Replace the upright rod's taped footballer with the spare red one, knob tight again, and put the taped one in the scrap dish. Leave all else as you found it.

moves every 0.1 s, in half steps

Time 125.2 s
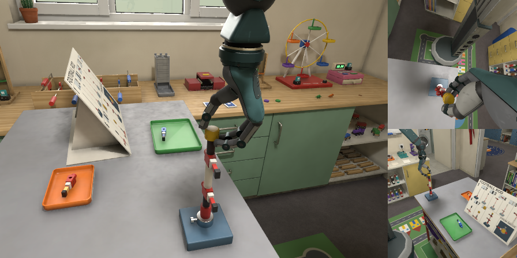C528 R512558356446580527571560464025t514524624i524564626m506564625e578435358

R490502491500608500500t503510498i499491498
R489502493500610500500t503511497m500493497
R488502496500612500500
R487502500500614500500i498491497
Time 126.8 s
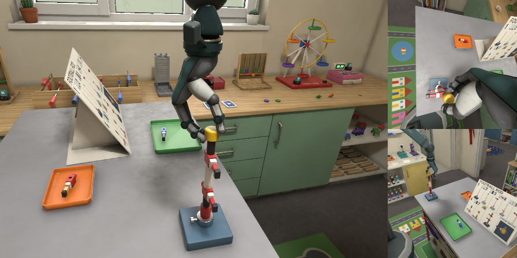C528 R510558357547580462438560551024t515524624i524563626m506563625e573442367

R513502506500614500500
R513502502500612500500
R513502500500610500500
R512502498500608500500
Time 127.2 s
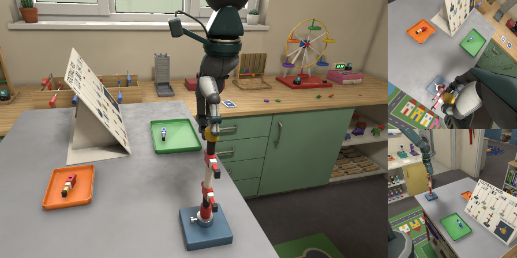C528 R511558358504580440494560580024t515524624i524563626m506563625e576437368

R511502494500608500500
R510500492499606498500
R509502490499604498500
R507502489500602500500
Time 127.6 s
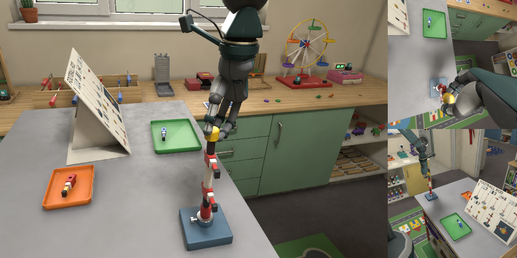C528 R512558357461580454551560561024t515524624i524563626m506563625e579433365

R505502490500592500500
R501502491500576500500t502508498i498493498m500496498
R500502494500544500500t501503499i499498499m500499499
R497500499500516500500t500499500i500501500m500501500
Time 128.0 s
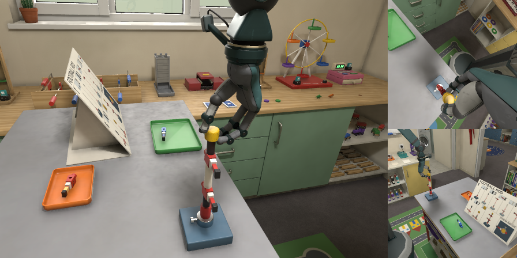C528 R512558357443580480575560527025t516524624i524564626m507563625e579433362

Rt500497500i500503500m500503500
R498502501t500495500i500504500m500505500
Rt500494500i500509499m500509500
Rt500499500m500509500
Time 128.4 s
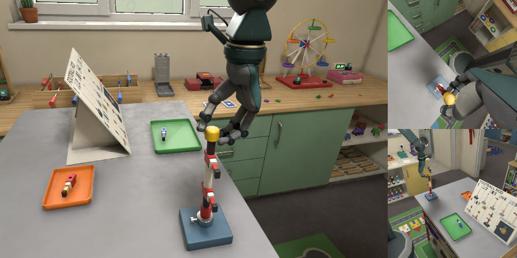C528 R512558357443580480575560526034t515520624i524569626m506569625e579433362

Ri500504500m500505500
R502502499500496500500m500501500
R499502503500472500500m500499500
R498502507500442500500
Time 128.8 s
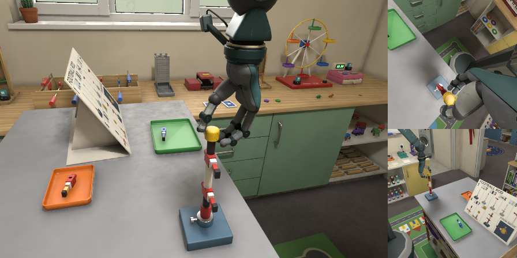C528 R512558357445580476573560532038t516520624i524574626m506574625e579433362

R495502510500418500500m500499500
R493500509500404500500
R492502507500398500500
R491502505500396500500
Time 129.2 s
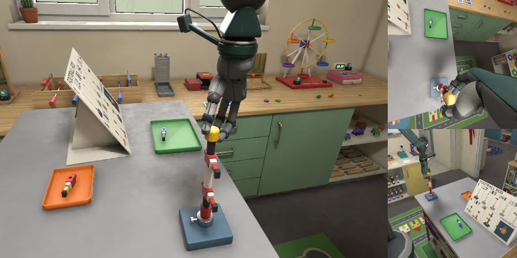C528 R511558357467580450544560566038t516521624i524573626m506573625e578434366

R490502501500396500500
R489502500500394500500
R489502498500392500500
R489502498500390500500
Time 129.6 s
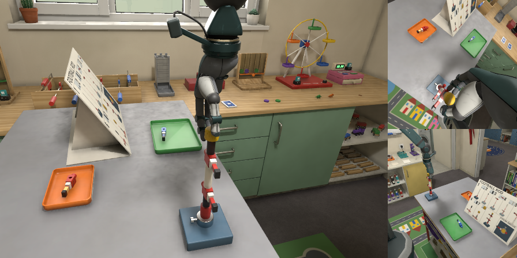C528 R511558357517580442478560577038t516521624i524573626m506573625e575438368

R490502495500388500500
R493502492500388500500
R493502487501386502500
R495502487501384502500
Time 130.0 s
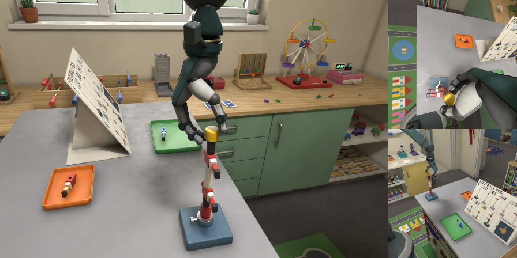C528 R510558357554580473429560535038t516521624i524573626m506573625e572443366

R498502488500384500500
R502502489500382500500
R504500488500382500500
R507502489500382500500
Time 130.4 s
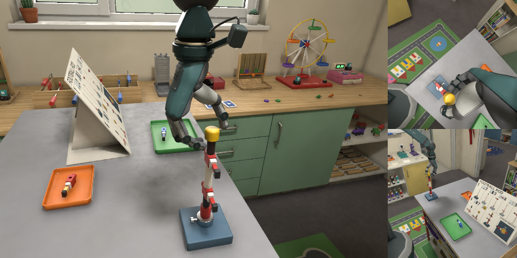C528 R510558356555580524427560469038t516521624i524573626m506573625e571446363

R509502488500382500500
R510502492500382500500
R513502495500382500500
R512500498500384500500
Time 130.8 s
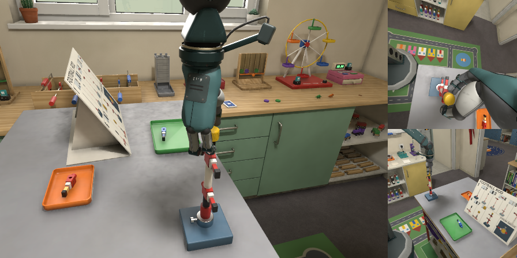C528 R511558356518580557476560424038t516521624i524573626m506573625e573444359

R513500500500386500500
R513502502500388500500
R512502504500388500500
R511502507500390500500
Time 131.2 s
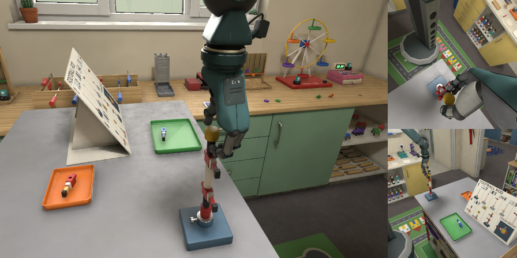C528 R511558356469580552540560431038t516521624i524573626m506573625e576438357

R510502509499392498500
R506502511499394498500
R503502509500406500500
R503500508500424500500t499504500i499494500m500495500
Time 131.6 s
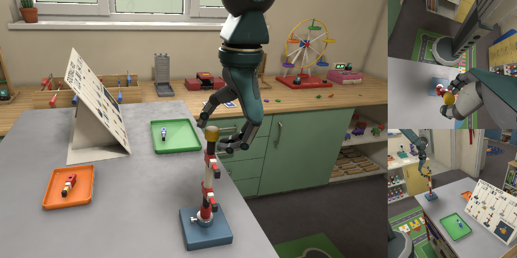C528 R512558356444580521575560472038t516521624i524573626m506573625e578435359

R501500504500456500500
R501502502i500494500m500495500
Rt500503500i500494500m500495500
Rt500503500i500494500m500495500
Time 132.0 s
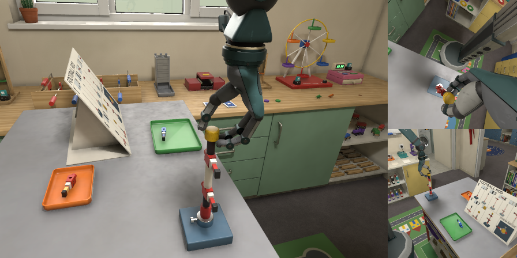C528 R512558356440580505579560493028t515524624i524567626m506567625e579434360

Rt500500501i500499500m500495500
R500502500500500500500t500502500i500498499m500499499
Rt501507498i499495498m500498498
Rt501512497i499493498m500496498
hold
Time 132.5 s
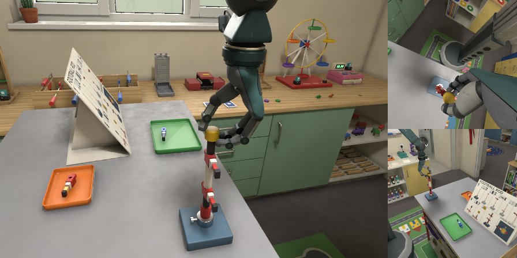C528 R512558356440580505580560493024t515526624i524565625m507565625e579434360

Rt501511498m500494499
Ri499493498
hold
Rt501512497m499495498
Ri499493498
R500502500500504500500m499494498
R501502497500530500500i499492498
R500502494500560500500
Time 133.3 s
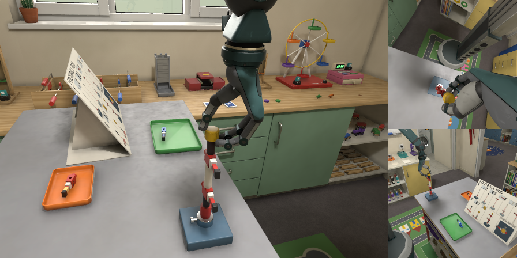C528 R512558356442580514578560481024t514526624i524564625m506565625e579434360

R497502491500584500500
R494502489500598500500
R492502490500606500500
R491502493500610500500
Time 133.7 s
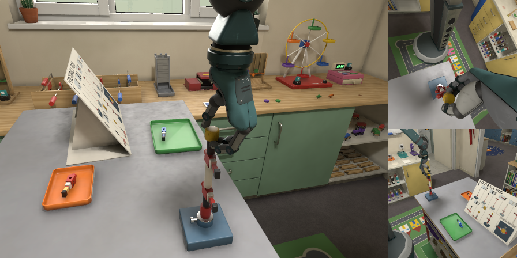C528 R511558356466580549546560435024t514525624i524564625m506565625e576438357

R490502495500612500500
R489502498501612502500
R487502500501614502500
R488502502500616500500
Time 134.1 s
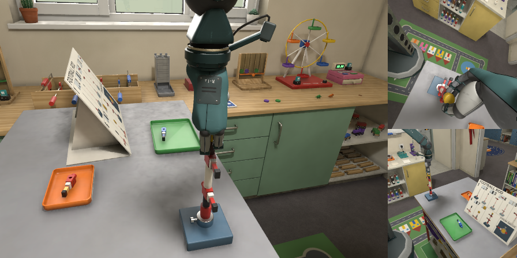C528 R511558356514580559483560422024t514525624i524564625m506565625e573443358

R489502506500616500500t503513497
R490502508501618502500
R491502512501618502500
R496502512500618500500
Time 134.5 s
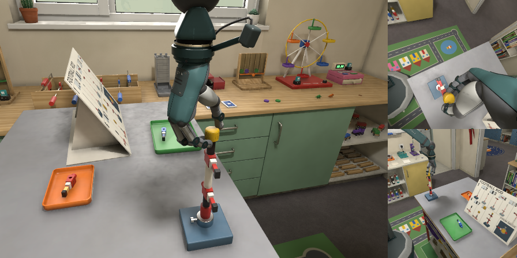C528 R510558356550580534434560455024t514525624i524564625m506565625e571446362

R498502513500618500500
R500502513501618502500
R503502514501618502500
R507502513500616500500
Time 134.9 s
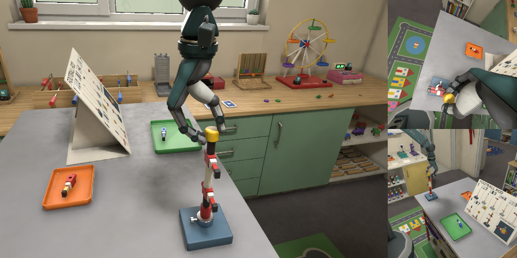C528 R510558357558580484423560522024t514525624i524564625m506564625e572444366

R508502510500614500500
R510502509500614500500
R511502507500612500500
R512502504500610500500
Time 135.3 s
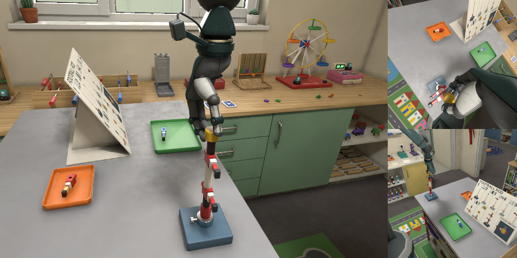C528 R511558358521580444471560575024t515525624i524564625m506564625e575439368

R513502502500608500500
R513502500500608500500
R511502496499606498500
R511502494499604498500
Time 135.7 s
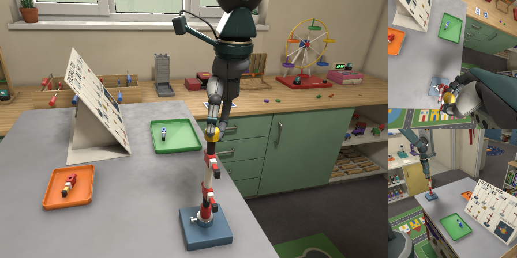C528 R511558357475580445533560573024t515526624i524564625m506564625e578435367

R510502492500604500500
R507502491500602500500
R506502492500590500500
R504502492500574500500t502510498i499495499m500496498
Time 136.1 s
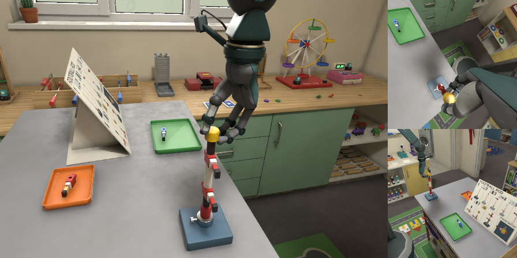C528 R512558357446580474571561535024t515526624i524564625m506564625e579433363

R502502495499544498500t501503500i500498500m500499500
Rt500499500i500501500m500501500
R500502500500502500500t500497500i500503500m500503500
Rt500495500i500505500m500505500
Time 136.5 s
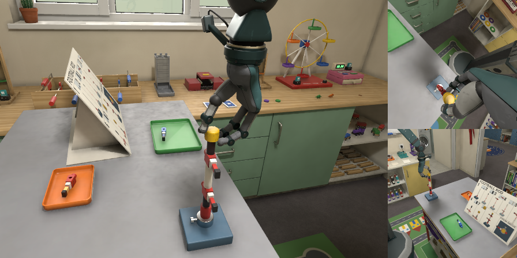C528 R512558357443580481576560525028t515523624i525566626m506567625e579433362

Rt500494500i499508500m500508500
Rt500498500m500506500
Ri499503500
R501502502500494500500
